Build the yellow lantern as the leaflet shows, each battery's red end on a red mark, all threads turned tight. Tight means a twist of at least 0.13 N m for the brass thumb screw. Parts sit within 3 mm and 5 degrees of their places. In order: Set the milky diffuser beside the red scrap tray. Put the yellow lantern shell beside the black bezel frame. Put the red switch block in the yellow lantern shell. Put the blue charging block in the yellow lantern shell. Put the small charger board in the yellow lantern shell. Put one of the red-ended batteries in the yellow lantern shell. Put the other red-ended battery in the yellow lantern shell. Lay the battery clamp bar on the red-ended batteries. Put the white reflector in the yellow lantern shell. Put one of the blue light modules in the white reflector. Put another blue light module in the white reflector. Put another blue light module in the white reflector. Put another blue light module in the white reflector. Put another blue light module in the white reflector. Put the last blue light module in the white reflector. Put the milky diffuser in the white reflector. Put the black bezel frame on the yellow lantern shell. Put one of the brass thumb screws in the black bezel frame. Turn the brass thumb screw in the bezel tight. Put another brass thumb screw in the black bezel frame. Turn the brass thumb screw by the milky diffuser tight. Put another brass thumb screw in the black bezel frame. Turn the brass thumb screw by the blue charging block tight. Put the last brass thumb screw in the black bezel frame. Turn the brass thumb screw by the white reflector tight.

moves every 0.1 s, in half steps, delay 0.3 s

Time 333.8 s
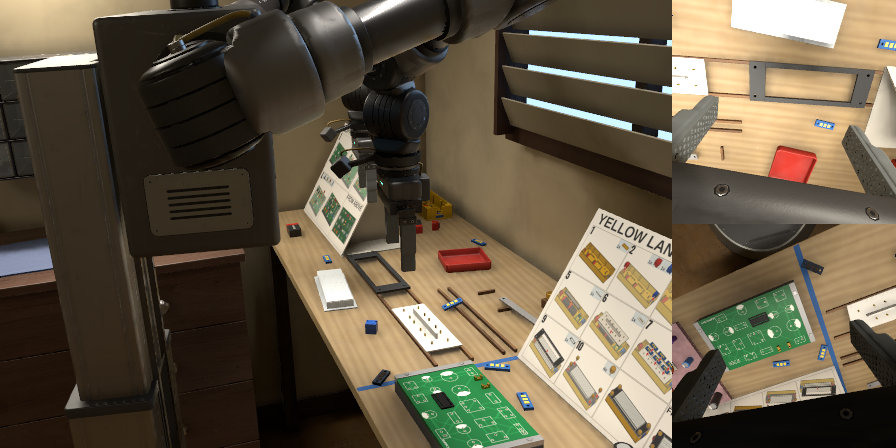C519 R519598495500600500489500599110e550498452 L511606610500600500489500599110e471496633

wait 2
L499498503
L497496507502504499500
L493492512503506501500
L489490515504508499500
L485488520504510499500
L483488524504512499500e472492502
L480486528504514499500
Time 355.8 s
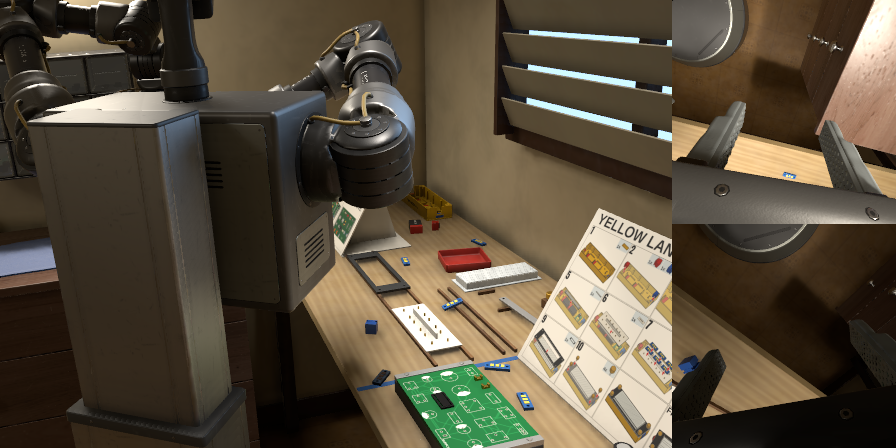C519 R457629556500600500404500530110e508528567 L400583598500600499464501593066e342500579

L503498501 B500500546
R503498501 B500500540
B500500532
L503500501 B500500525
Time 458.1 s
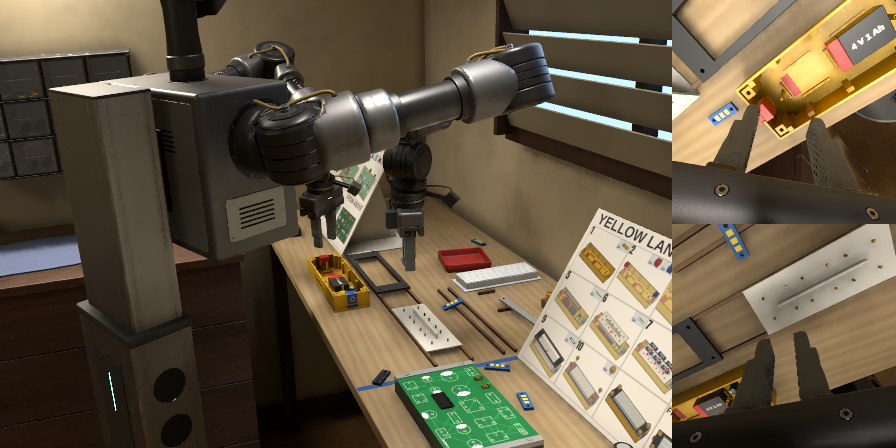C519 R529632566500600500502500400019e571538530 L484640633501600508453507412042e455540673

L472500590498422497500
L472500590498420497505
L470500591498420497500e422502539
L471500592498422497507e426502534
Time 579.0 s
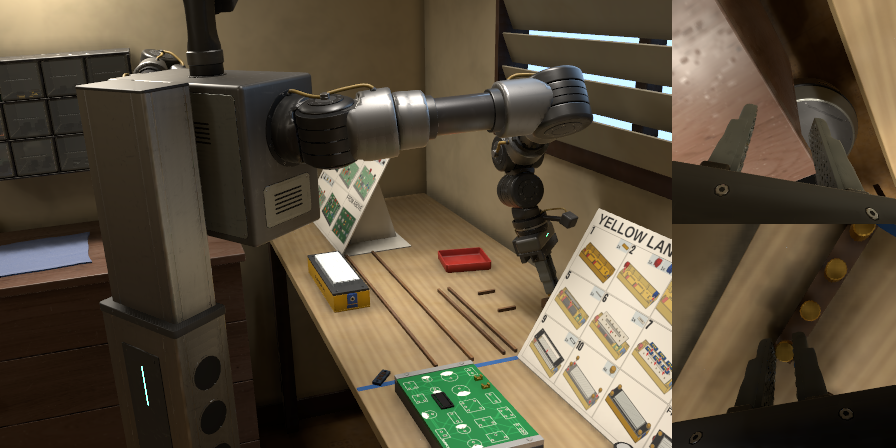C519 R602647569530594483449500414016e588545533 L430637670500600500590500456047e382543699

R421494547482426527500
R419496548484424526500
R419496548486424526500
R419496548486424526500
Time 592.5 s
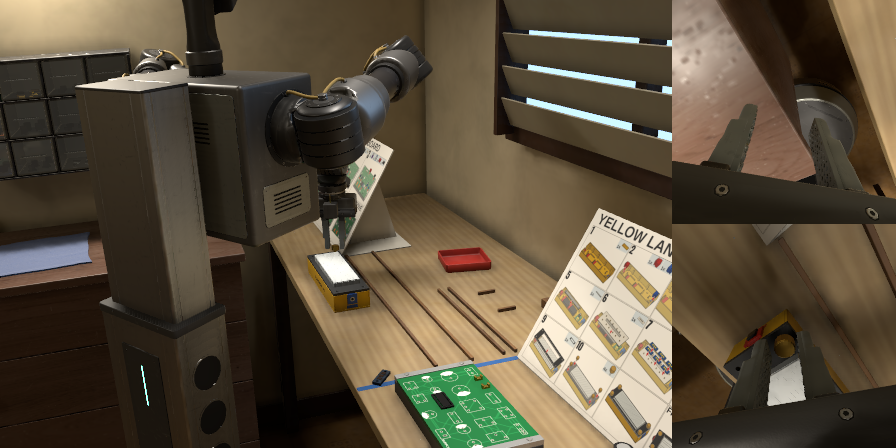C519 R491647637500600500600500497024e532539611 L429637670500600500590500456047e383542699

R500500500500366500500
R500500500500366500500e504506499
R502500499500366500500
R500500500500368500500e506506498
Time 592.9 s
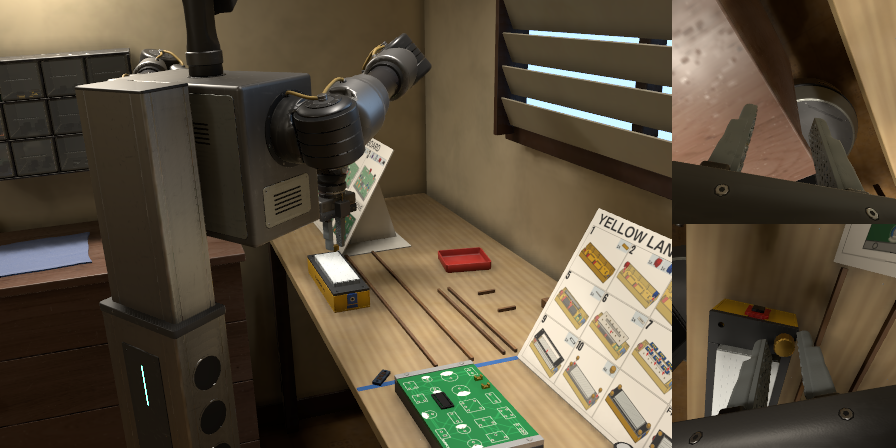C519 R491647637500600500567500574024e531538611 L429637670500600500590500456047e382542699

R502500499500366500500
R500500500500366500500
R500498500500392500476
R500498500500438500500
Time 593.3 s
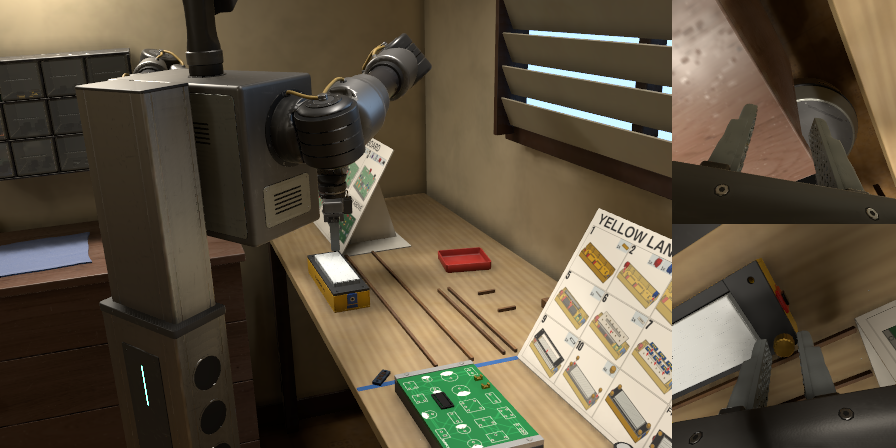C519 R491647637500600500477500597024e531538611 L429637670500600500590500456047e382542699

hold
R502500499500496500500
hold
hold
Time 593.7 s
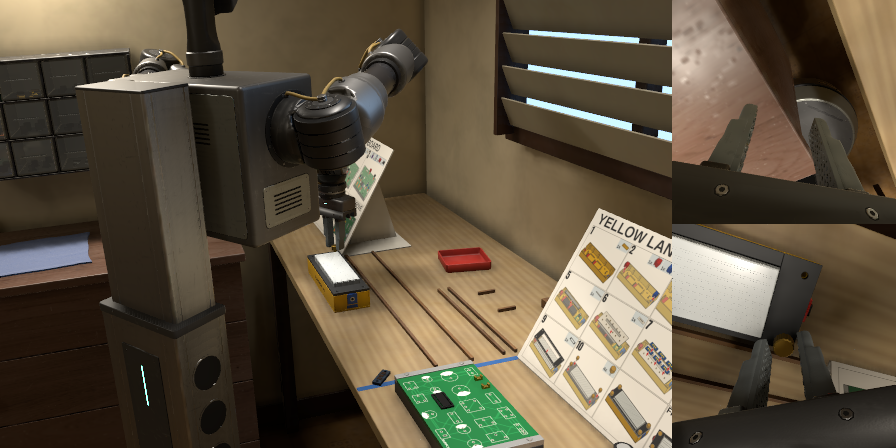C519 R491647637500600500426500568018e529535611 L429637670500600500590500456047e382542699

R500502500500526500500
R500502500500572500500
R500502500500612500500
R500502500500630500500
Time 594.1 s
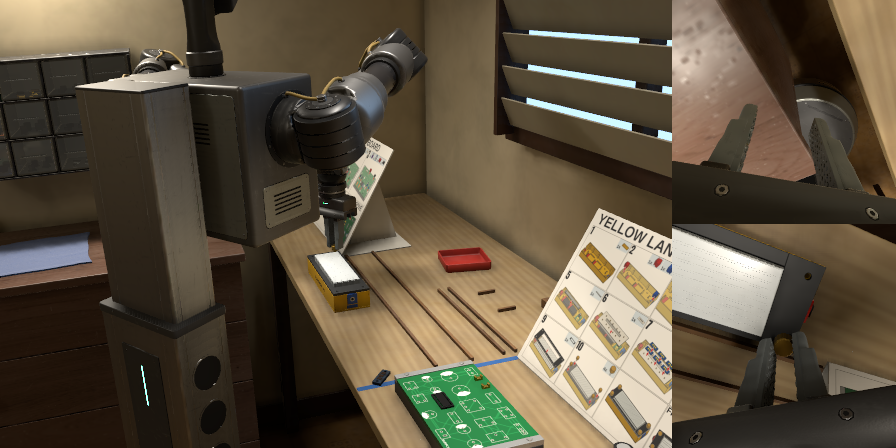C519 R491647637500600500426500567016e529535611 L429637670500600500590500456047e382542699

R500502500500636500500
R500502500500636500500
R500502500501636502500
R500502500501634502500
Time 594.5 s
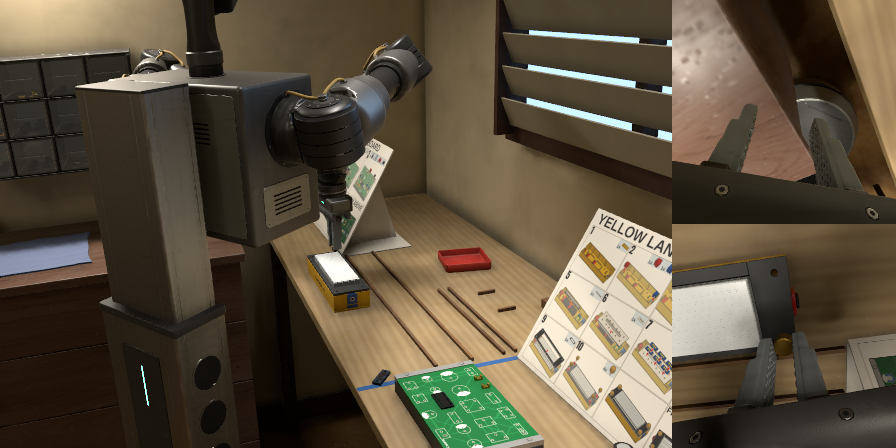C519 R491647637500600500475500597016e532539610 L429637670500600500590500456047e382542699

R500502500500634500500e517528496
R500502500500636500500
R500502500500636500500
R500502500500634500500
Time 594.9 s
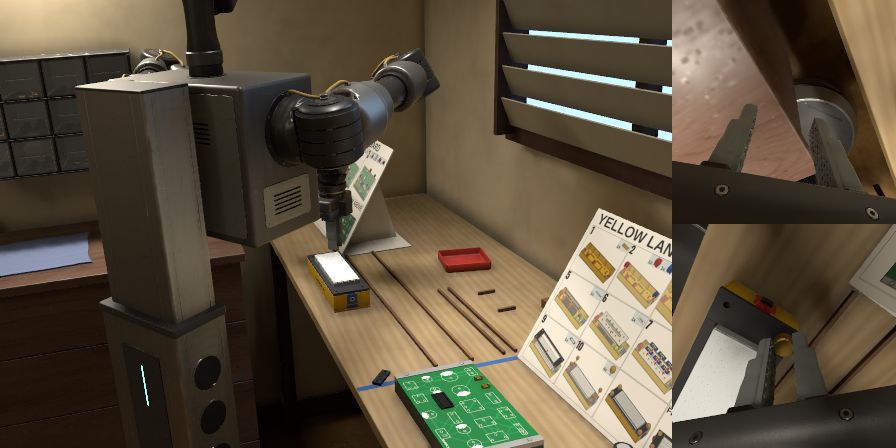C519 R491647637500600500557500582016e536546609 L429637670500600500590500456047e382542699

R500502500500632500500
R500502500500634500500e503508501
R500502500500634500500e501502502
R500502500500634500500e498490501 Le500500500
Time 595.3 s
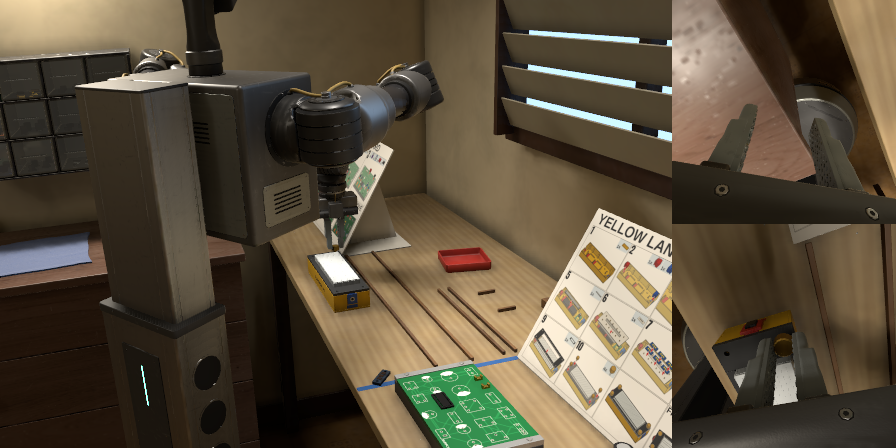C519 R491647637500600500600500499016e538553609 L429637670500600500590500456047e383542699

R500502500501634502500e502500499 Le500498500
R500502500501634502500
R500502500501634502500e503502498
R500502500498634501500
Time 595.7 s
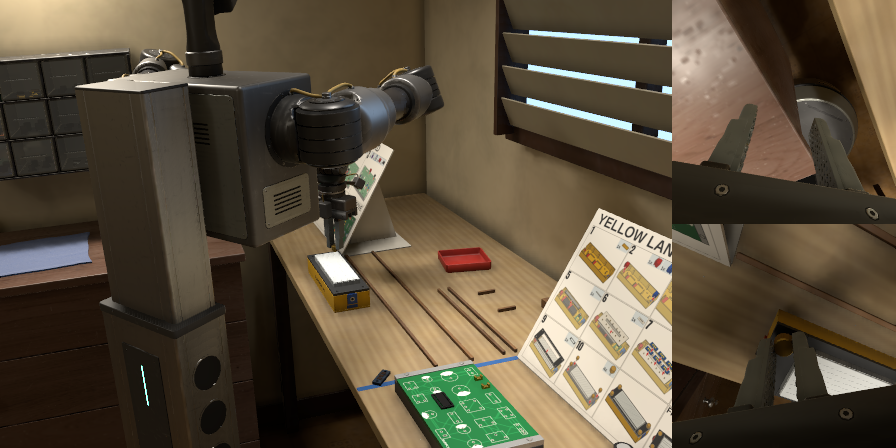C519 R491647637500600500572500431016e538553609 L429637670500600500590500456047e382542699

R500502500500634500500e497492502
R500500500500634500500e501498502
R500500500500634500500e498494501
R500500500500634500500e501498502
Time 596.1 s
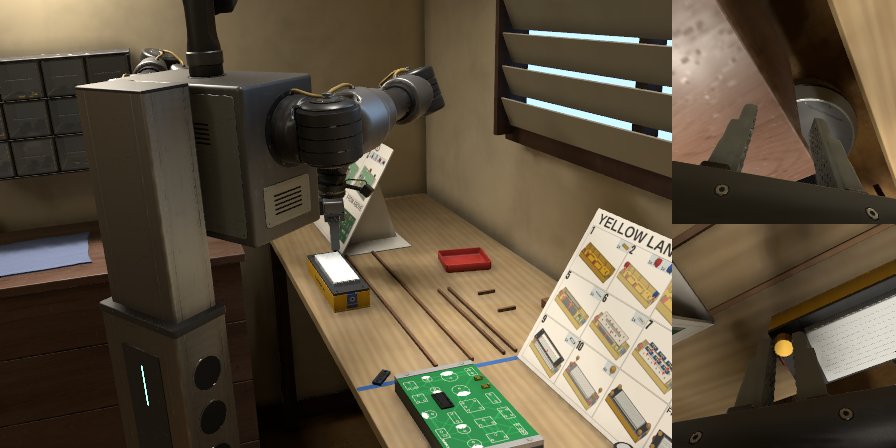C519 R491647637500600500494500400016e539553609 L429637670500600500590500456047e383542698

R500500500500632500500
R500500500500634500500e507518495 Le500502500
R500500500501610502500
R500500500501562502500
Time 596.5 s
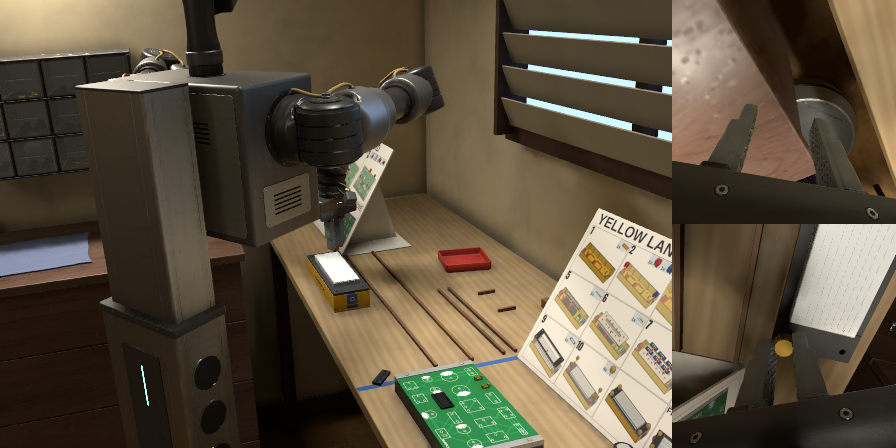C519 R491647637500600500415500448016e538553609 L429637670500600500590500456047e383542699

R500500500500522500500
hold
hold
R500500500500500500510
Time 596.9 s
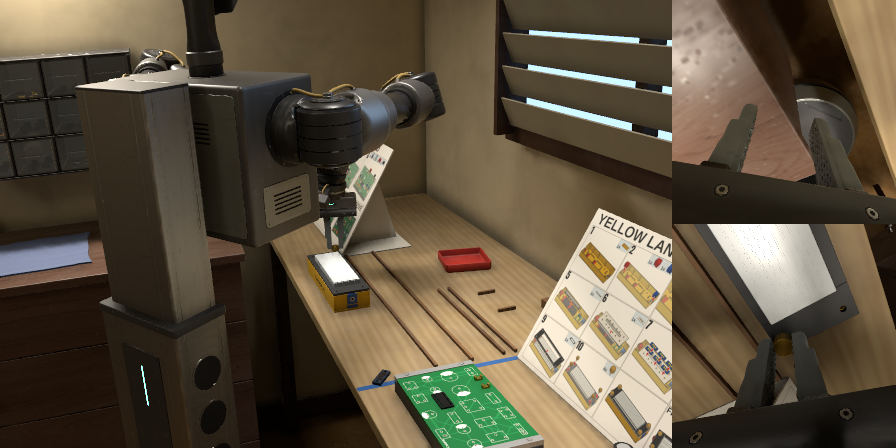C519 R491647637500600500400500505016e539556608 L429637670500600500590500456047e382542699

R500500500500500500508
hold
hold
R500500500500492500500
R500500500500452500500
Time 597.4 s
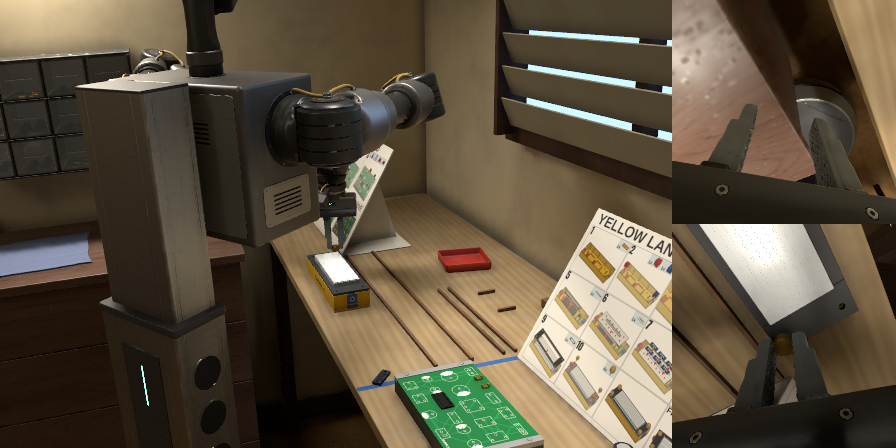C519 R491647637500600500400500505023e539556608 L429637670500600500590500456047e382542699

R502500499500406500500e495476503
R501500497500376500500
R500500500500368500500
R497500499500368500500
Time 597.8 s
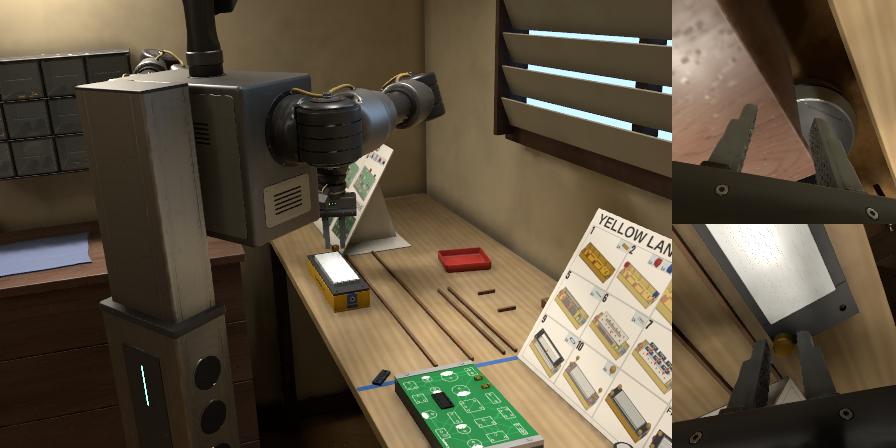C519 R491647637500600500401500488024e539554608 L429637670500600500590500456047e382542699

R500498500500366500500e486466505
R502498499500366500500
R500500500500364500500
R500498500500366500500e488470503
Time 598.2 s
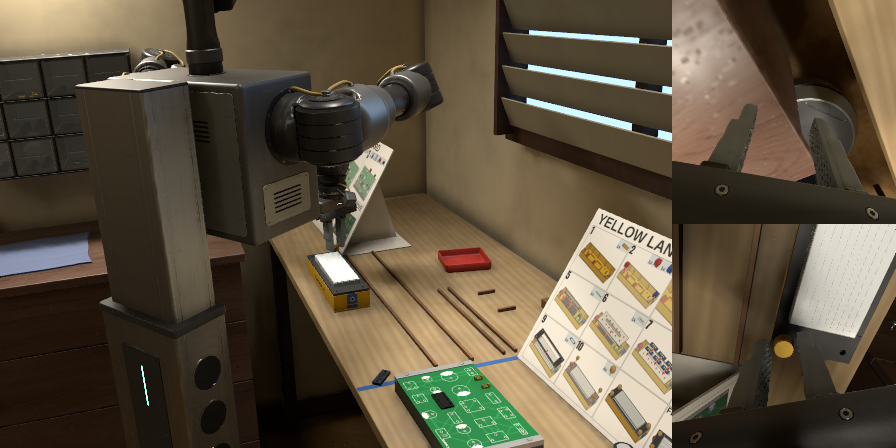C519 R491647637500600500443500418024e537549609 L429637670500600500590500456047e383542699

R500500500501368502500
R502500499501366502500e485466503
R499500498500366500500
R500498500502366499500e485478503
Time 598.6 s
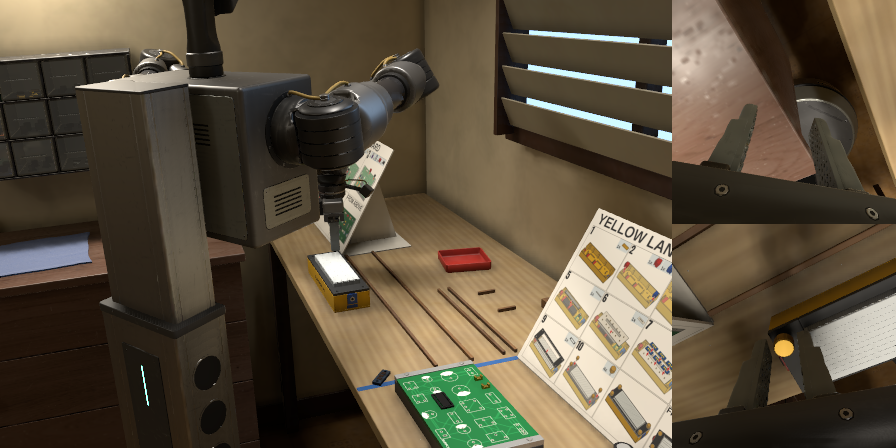C519 R491647637500600500525500403024e534543610 L429636670500600500590500456047e382542699

R500498500502366499500
R500500500500368500500e506502498
R502500499500368500500
R499500498500368500500e504508499
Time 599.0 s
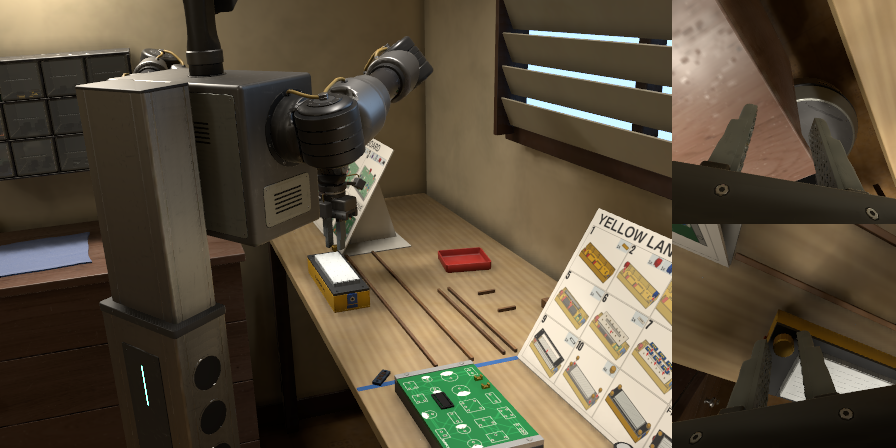C519 R491647637500600500585500447024e532539611 L429637670500600500590500456047e383542699

R502500499500366500500
R497500499500366500500e506504498
R500500500500366500500
R500500500500366500500e504506499
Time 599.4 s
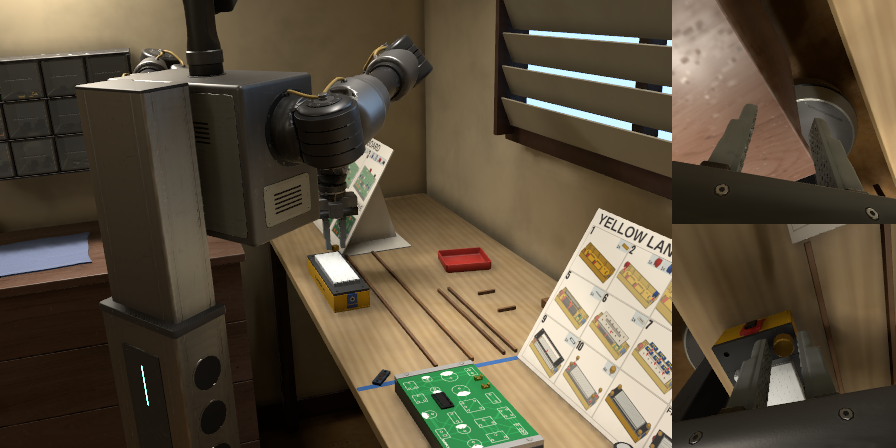C519 R492647637500600500596500529024e532538611 L429637670500600500590500456047e383542699

R503498501500366500500
R500500500500366500500e506506498
R500500500500366500500
R497500499500366500500
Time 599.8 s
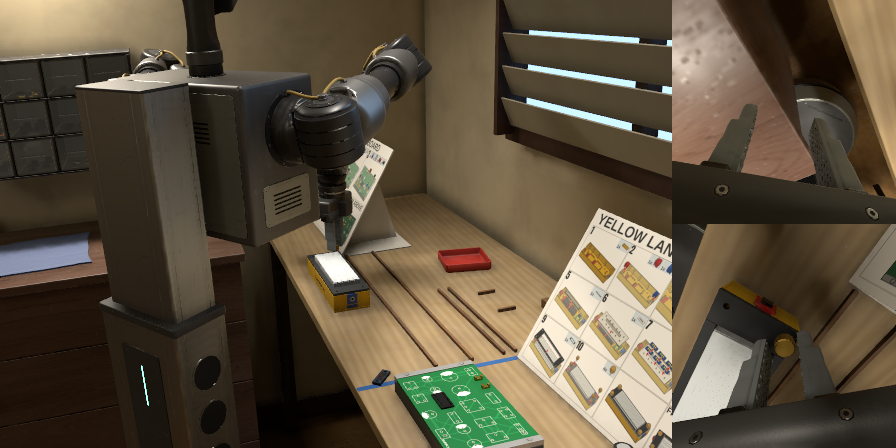C519 R492647637500600500540500592024e531538611 L429637670500600500590500456047e382542699

R500498500500374500476
R499500498500414500500
hold
hold
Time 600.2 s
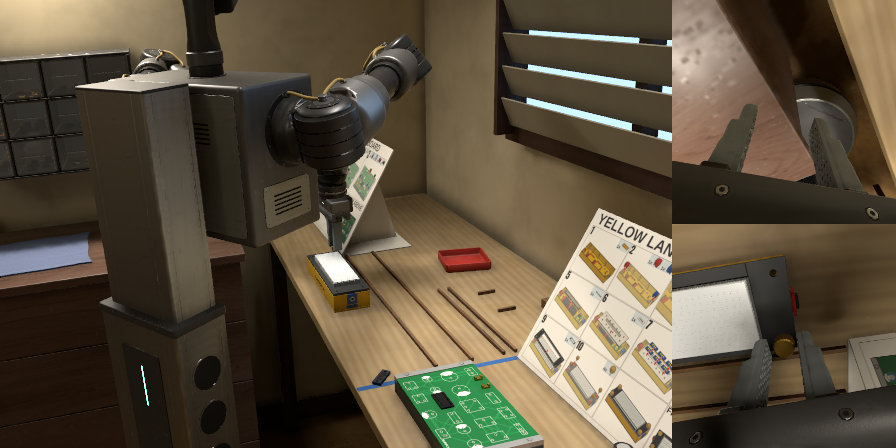C519 R492647637500600500456500590024e531537611 L429637670500600500590500456047e382542698

hold
hold
R500500500500508500500
R500500500500548500500
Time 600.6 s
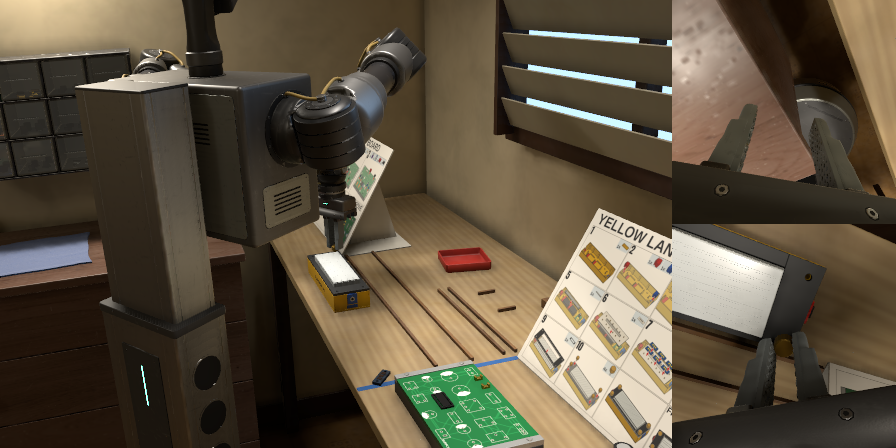C519 R491647637500600500426500567017e529535611 L429637670500600500590500456047e382542698

R500500500500594500500
R500500500500624500500
R500500500500630500500
R500500500500632500500
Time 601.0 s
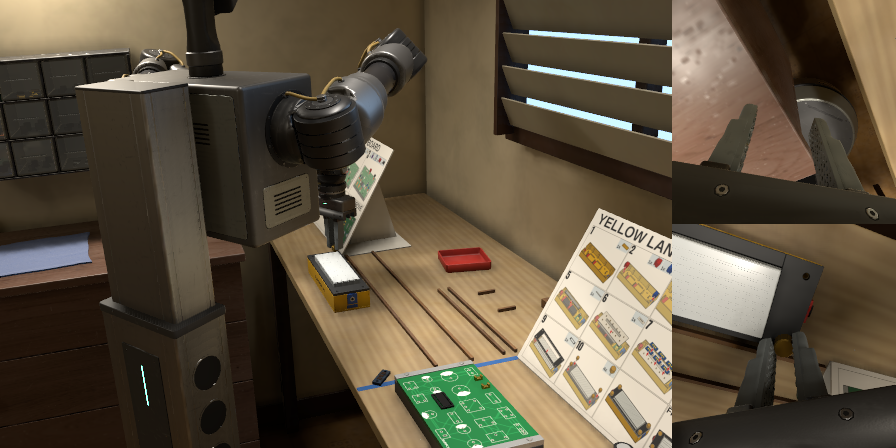C519 R491647637500600500439500579016e530537611 L429637670500600500590500456047e382542699

R500500500501632502500
R500500500501634502500
R500500500500632500500
R502500499500632500500
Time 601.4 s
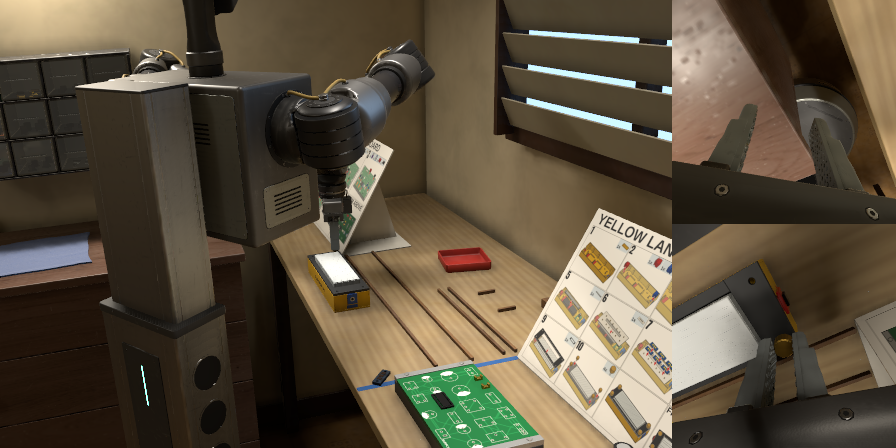C519 R491647637500600500519500598016e534543610 L429637670500600500590500456047e382542699

R499500498500634500500
R499500498500636500500
R499500498500634500500e507526495
R501500497500632500500e504508499
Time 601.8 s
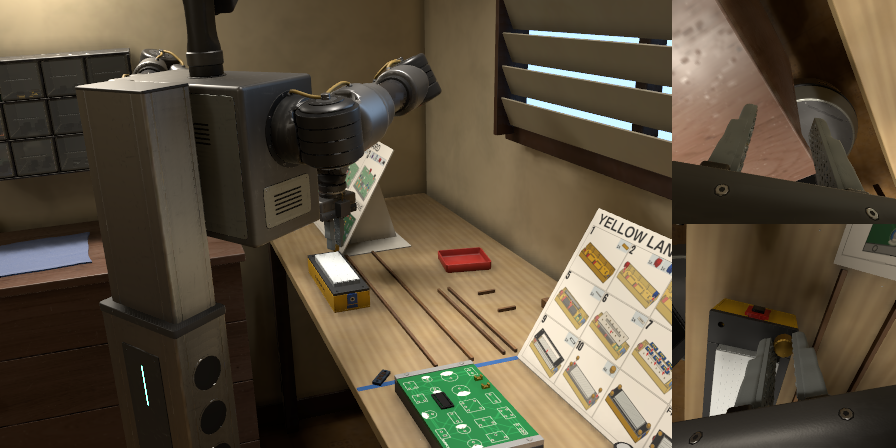C519 R492647637500600500586500550016e538550609 L429637670500600500590500456047e382542699

R499500498500632500500e501500502
R499500498498634501500e503504501
R499500498499634503500e500498500 Le500500500
R499500498499632503500
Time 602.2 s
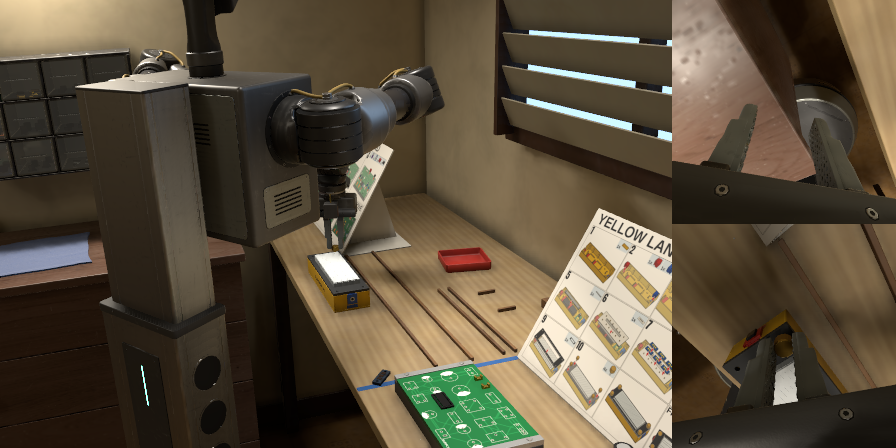C519 R492647637500600500594500467016e538552609 L429637670500600500590500456047e382542699

R499500498500632500500e498494501
R499500498500634500500e503504501
R499500498500634500500e498494501
R500500500500636500500e501498502
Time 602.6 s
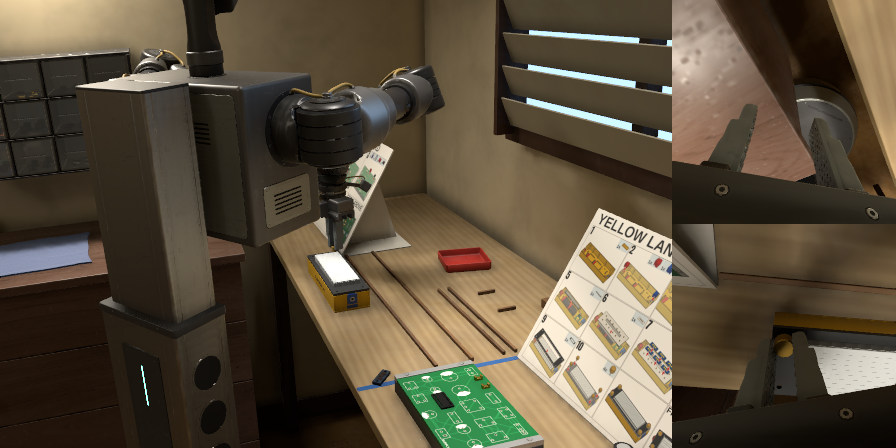C519 R492647637500600500536500407016e539553608 L429637670500600500590500456047e383542699

R500500500500632500500
R500500500501632502500e500500500 Le500498500
R500500500501634502500
R498500501500634500500e503508498 Le500500500
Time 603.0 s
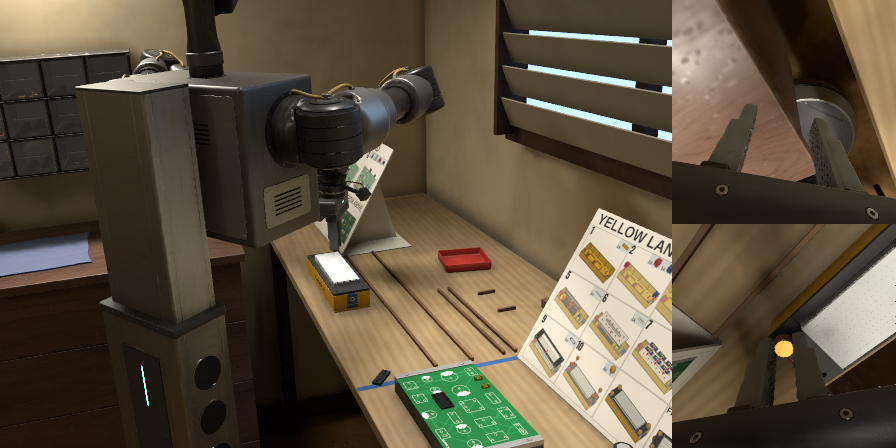C519 R492647637500600500462500407016e538552609 L429637670500600500590500456047e382542698

R500500500500626500500e503512501
R500500500500586500500
R500500500501542502500
hold
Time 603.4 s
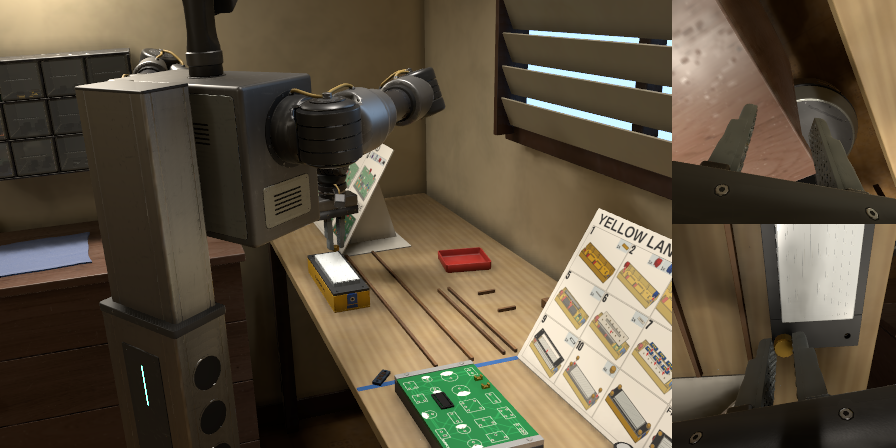C519 R492647637500600500403500478016e539554608 L429636670500600500590500456047e383542698

hold
hold
R500500500500498500510
R500500500500498500508
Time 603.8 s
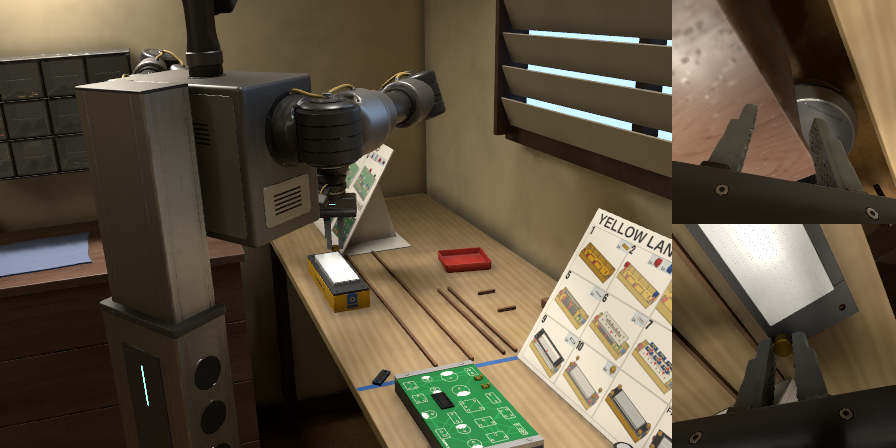C519 R491647637500600500400500506016e539555608 L429637670500600500590500456047e382542698

hold
hold
R500500500
hold
R500500500500476500500
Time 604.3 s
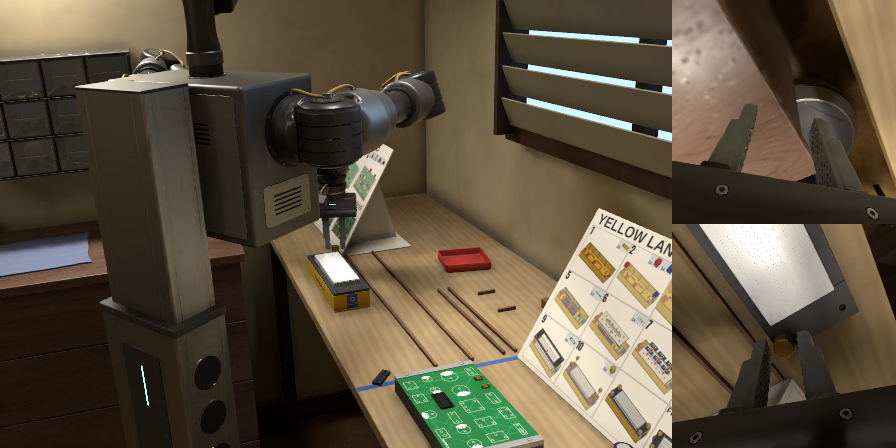C519 R491647637500600500400500505026e539555608 L429637670500600500590500456047e382542698

R500500500500430500500e495478503
R500500500500388500500
R500498500500370500500
R500500500500366500500e491468504
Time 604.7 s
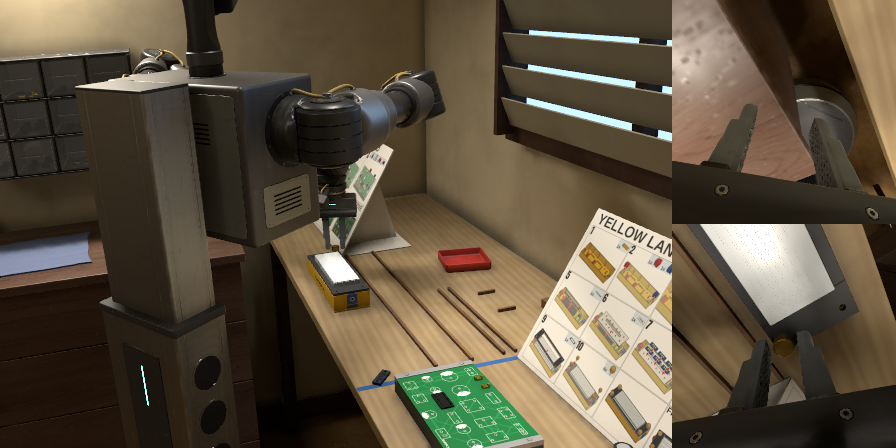C519 R492647637500600500400500502024e539555608 L429637670500600500590500456047e383542698

R500498500500366500500
R502500499502366499500
R499500498500368500500e482468505
R500500500500368500500
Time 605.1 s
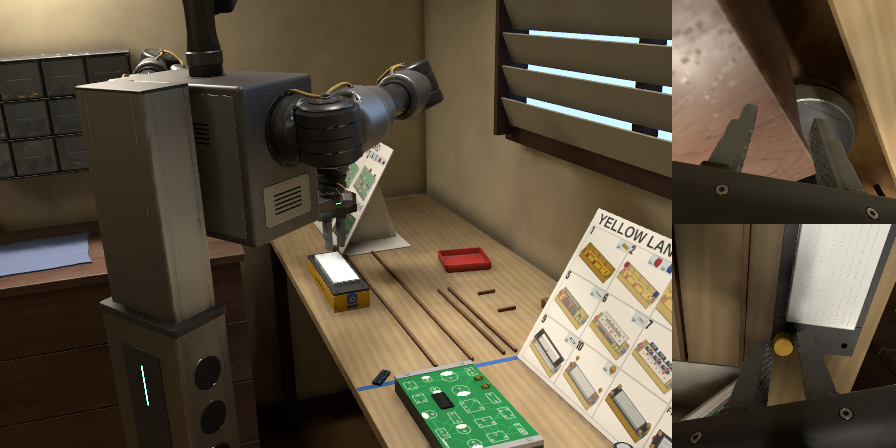C519 R491647637500600500435500424024e537548609 L429637670500600500590500456047e383542699

R500498500500366500500
R500498500502366499500
R500500500502366499500
R500500500500366500500e494488502
